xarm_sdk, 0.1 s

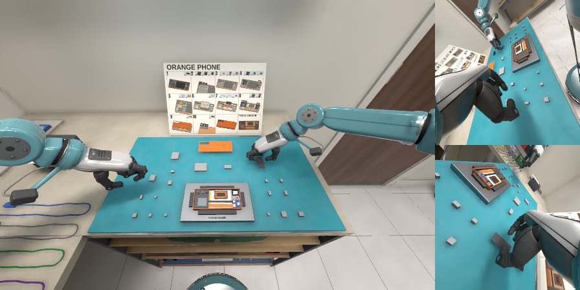R 516 -161 27, 9 1 -100, -1 100 0, 17, tips 17 24 106, 17 70 108, 6 43 74. L 381 245 95, 0 0 -100, -43 90 0, 14, tips 17 -27 106, 18 -67 108, 6 -43 74. Base. Head 0 46. Camera 167 0 468, 70 0 -72, 0 -100 0
right.set_servo_cartesian([515.6, -160.8, 26.8, 179.7, 4.9, -179.5])
right.set_gripper_position(153)
right.move_thumb(16.8, 24.3, 106.2)
right.move_index(17.2, 69.9, 107.9)
right.move_middle(6.1, 43.3, 74.2)
left.set_servo_cartesian([381.1, 244.8, 94.7, -179.7, 0.0, -154.4])
left.set_gripper_position(120)
left.move_thumb(17.4, -26.8, 106.4)
left.move_index(17.5, -67.2, 107.9)
left.move_middle(6.4, -43.4, 74.2)
base.move(0.0, 0.0, 0.0)
head.move(0.0, 45.8)

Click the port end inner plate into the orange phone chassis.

right.set_servo_cartesian([515.5, -161.5, 26.7, 179.8, 5.0, -179.6])
right.set_gripper_position(156)
right.move_thumb(16.6, 24.2, 106.2)
right.move_index(17.2, 69.6, 107.1)
right.move_middle(5.8, 42.6, 73.7)
left.set_servo_cartesian([382.0, 246.0, 94.6, -180.1, 0.1, -154.5])
left.set_gripper_position(121)
left.move_thumb(17.4, -26.9, 106.4)
left.move_index(17.5, -67.3, 107.9)
left.move_middle(6.3, -43.3, 75.1)
